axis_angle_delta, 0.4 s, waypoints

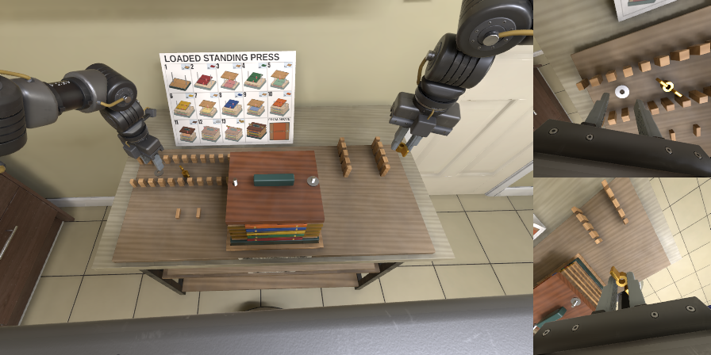R 488 -333 269, 0 0 -100, -37 -93 0, 18. L 620 321 73, 0 1 -100, -53 -85 -1, 44. Base. Camera 120 -4 726, 55 -3 -84, -6 -100 0

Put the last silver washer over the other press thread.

right position: -1.2 6.2 -0.7; rotation: 0.00 0.03 1.00 14.1; gripper: 1.0
left position: 0.0 0.0 -3.4; rotation: -0.98 -0.17 0.10 0.5
